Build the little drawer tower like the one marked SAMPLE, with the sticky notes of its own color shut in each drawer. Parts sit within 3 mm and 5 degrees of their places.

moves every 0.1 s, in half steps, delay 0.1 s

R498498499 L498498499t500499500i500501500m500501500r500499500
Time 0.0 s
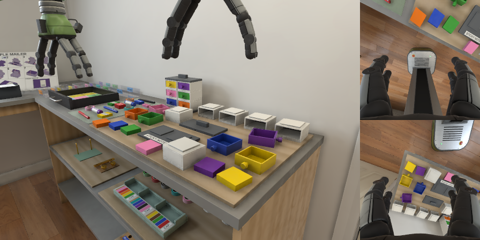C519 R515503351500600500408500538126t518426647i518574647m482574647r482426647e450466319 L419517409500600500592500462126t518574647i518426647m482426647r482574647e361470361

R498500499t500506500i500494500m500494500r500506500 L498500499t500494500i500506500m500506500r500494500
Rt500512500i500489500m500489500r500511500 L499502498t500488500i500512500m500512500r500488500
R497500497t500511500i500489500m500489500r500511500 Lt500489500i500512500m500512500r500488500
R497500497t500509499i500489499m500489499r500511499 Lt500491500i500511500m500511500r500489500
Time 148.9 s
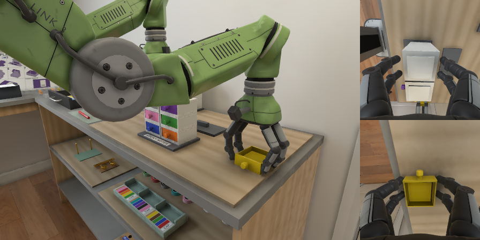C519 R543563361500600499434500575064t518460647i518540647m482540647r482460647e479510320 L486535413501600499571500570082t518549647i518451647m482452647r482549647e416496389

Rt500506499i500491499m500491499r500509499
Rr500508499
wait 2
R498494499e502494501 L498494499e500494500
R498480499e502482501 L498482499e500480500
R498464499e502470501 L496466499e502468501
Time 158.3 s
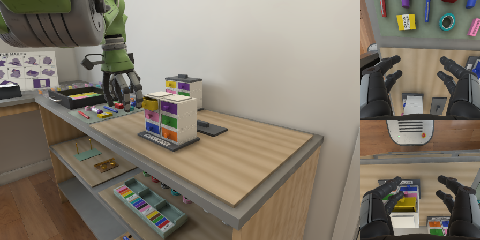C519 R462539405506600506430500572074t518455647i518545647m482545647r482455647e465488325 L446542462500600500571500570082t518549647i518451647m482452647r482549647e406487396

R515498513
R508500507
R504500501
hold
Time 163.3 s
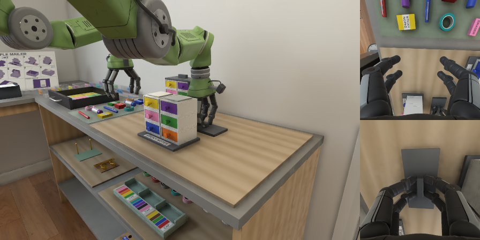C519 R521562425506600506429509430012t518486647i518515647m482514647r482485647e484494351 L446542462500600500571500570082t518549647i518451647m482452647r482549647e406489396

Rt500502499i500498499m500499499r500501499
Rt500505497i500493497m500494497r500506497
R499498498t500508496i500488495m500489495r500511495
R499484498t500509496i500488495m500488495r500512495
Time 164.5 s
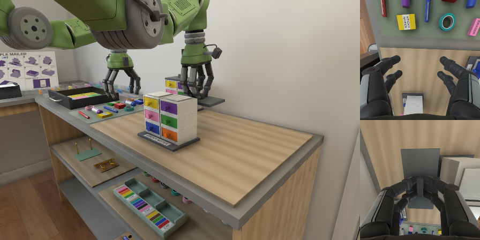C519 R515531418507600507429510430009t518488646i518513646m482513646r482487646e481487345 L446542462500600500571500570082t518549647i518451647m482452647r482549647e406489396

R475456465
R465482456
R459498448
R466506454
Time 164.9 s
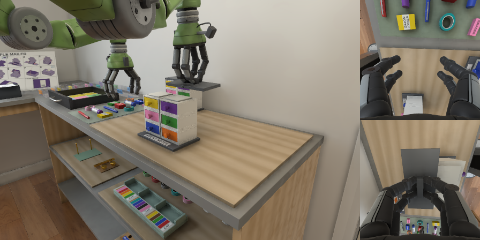C519 R510523412507600507429510430009t518488646i518513646m482513646r482487646e478486340 L446543462500600500571500570082t518549647i518451647m482452647r482549647e406489396

R478504470
R489502486
R497500495
hold
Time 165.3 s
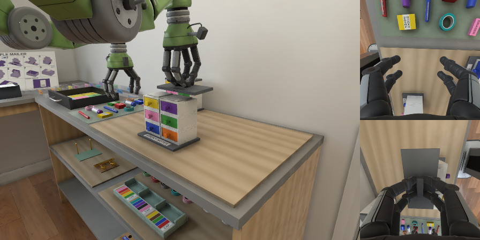C519 R505524405507600507429509430009t518488646i518513646m482513646r482487646e474487333 L446542462500600500571500570082t518549647i518451647m482452647r482549647e406489396

hold
hold
hold
hold
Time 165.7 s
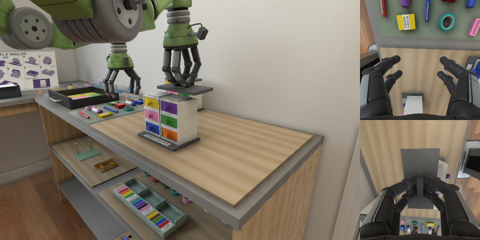C519 R505524405506600506429509430009t518488646i518513646m482513646r482487646e474487333 L446543462500600500571500570082t518549647i518451647m482452647r482549647e406489396

hold
R498500499
hold
R499500498
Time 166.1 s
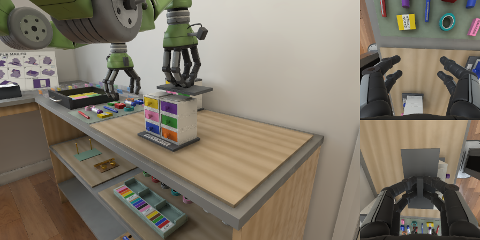C519 R504525405506600506429509430009t518488646i518513646m482513646r482487646e474487333 L446542462500600500571500570082t518549647i518451647m482452647r482549647e406489396

hold
hold
R487500500
R475504501498500501500
R461508503497500503500
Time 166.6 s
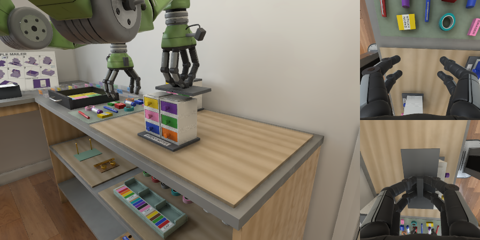C519 R503525405506600506429509430009t518488646i518513646m482513646r482487646e474488333 L446542462500600500571500570082t518549647i518451647m482452647r482549647e406489396

R457508504497500503500
R463506504
R474504503499500502500
R485506500
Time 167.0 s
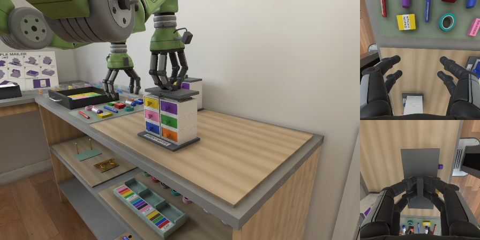C519 R495527406505600504429506430009t518488646i518513646m482513646r482487646e472487333 L446542462500600500571500570082t518549647i518451647m482452647r482549647e406489396

R496506499499500502500
R501508498
R501508498t500506498i500490496m500491497r500507497
R499506498t500502499i500497499m500497499r500503499
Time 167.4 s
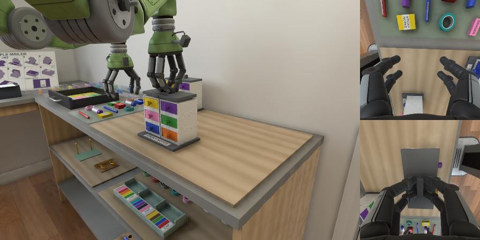C519 R494529406504600503429505430009t518488646i518513646m482513646r482487646e472488333 L446542462500600500571500570082t518549647i518451647m482452647r482549647e406489396

Rt500499500i500501500m500501500r500499500
R499500498t500499500i500501500m500501500r500499500
Rt500498500i500502500m500502500r500498500
Rt500498500i500502500m500502500r500498500
Rt500497500i500503500m500503500r500497500
R501498498r500498500
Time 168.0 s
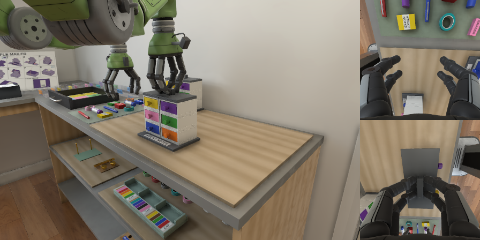C519 R494530406504600503429505430015t518485647i518516647m482515647r482484646e472488333 L446542462500600500571500570082t518549647i518451647m482452647r482549647e406489396

R501486498t500498500
R503472497
R517464491r500499500
R537462482t500497500i500502500m500503500r500497500
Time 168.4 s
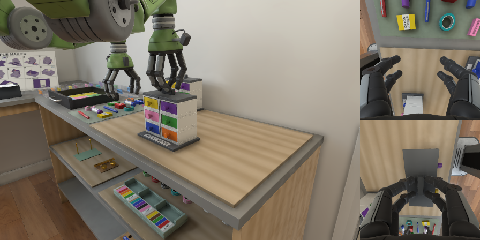C519 R494527406504600503429505430019t518482647i518518647m482517647r482483646e472487333 L446542462500600500571500570082t518549647i518451647m482452647r482549647e406489396

R561474472t500492500i500508500m500508500r500492500e514480494
R582490464t500487500i500513500m500514500r500487500e519488491 Le500498500
R592498459t500485500i500516500m500516500r500484500
R594504457
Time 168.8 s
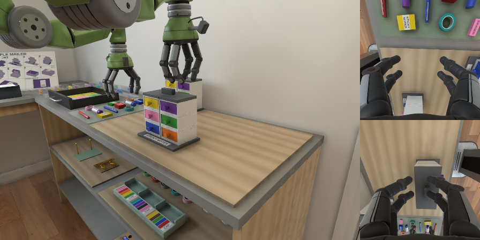C519 R507521401503600503429505430033t518475647i518524647m482524647r482476646e475483332 L446542462500600500571500570082t518549647i518451647m482452647r482549647e406488396

R596508460
R591512461
R582514464
R567512470
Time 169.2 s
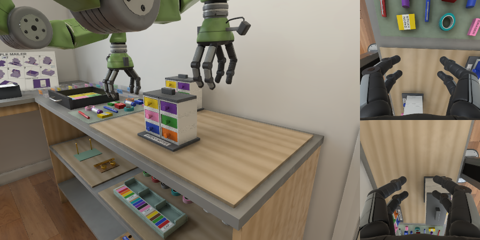C519 R530524392503600503429504430055t518465647i518535647m482536647r482464646e483485332 L446542462500600500571500570082t518549647i518451647m482452647r482549647e406489396

R546508478
R527506485
R512502493
hold
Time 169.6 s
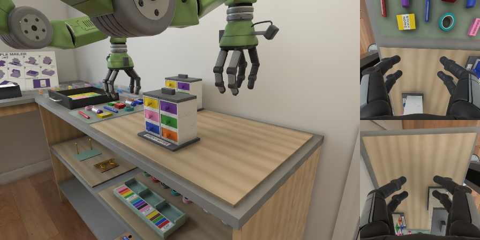C519 R539526388503600503429504430055t518464647i518536647m482536647r482464646e486486332 L446542462500600500571500570082t518549647i518451647m482452647r482549647e406489396

hold
hold
hold
R499500498
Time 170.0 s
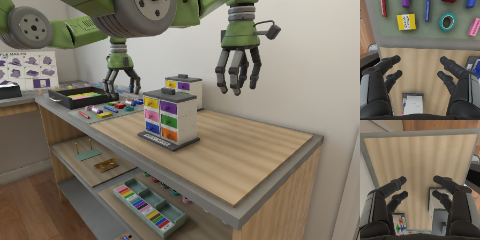C519 R539526388504600503429505430055t518464647i518536647m482536647r482464646e486486332 L446542462500600500571500570082t518549647i518451647m482452647r482549647e406489396

hold
hold
hold
hold
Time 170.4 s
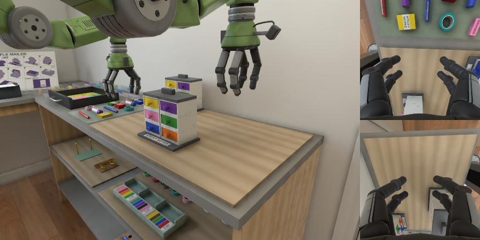C519 R539526388504600503429505430055t518464647i518536647m482536647r482464646e486486332 L446542462500600500571500570082t518549647i518451647m482452647r482549647e406489396

hold
hold
hold
hold
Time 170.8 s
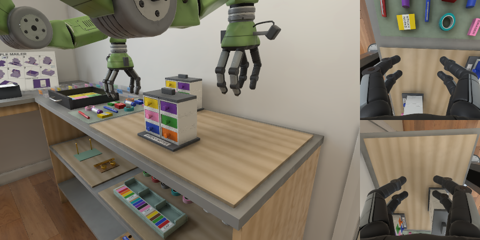C519 R539526388504600503429505430055t518464647i518536647m482536647r482464646e486486332 L446542462500600500571500570082t518549647i518451647m482452647r482549647e406489396

done
